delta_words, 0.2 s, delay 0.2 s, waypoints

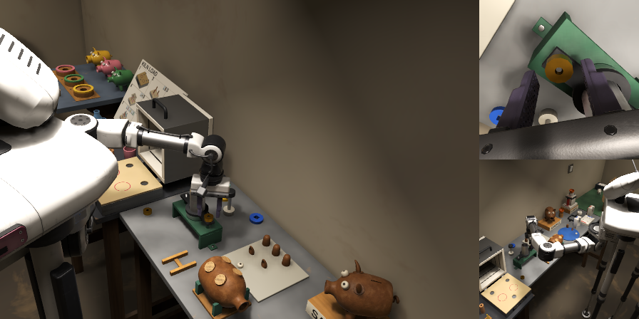R -19 891 1106, 0 100 0, -100 0 4, 44. Base. Camera 1012, 4 53 85, 100 -8 0

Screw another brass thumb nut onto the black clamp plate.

R left 30 up 75 away 17 ccw 5 open 4 B500500500
